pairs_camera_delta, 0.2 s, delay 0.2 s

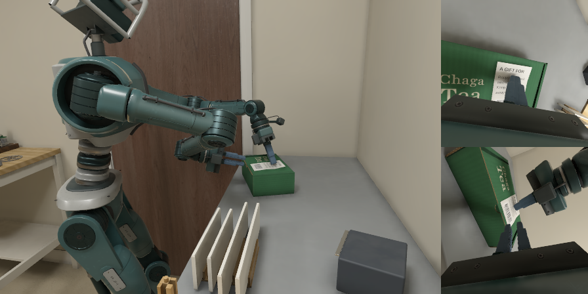R 75 49 1048, 97 18 14, 21 -95 -23, 12. L 194 51 1076, 32 95 -8, 4 -9 -99, 0. Base. Camera 434, -4 -96 -26

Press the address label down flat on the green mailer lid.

R: position x=-11 y=-9 z=-76 rotation rx=+0.0 ry=+0.2 rz=+0.0 | L: position x=+24 y=+4 z=+3 rotation rx=+0.1 ry=+0.0 rz=+0.0 grip=+1 | base forward=+0 left=+0 turn_left=+0.0
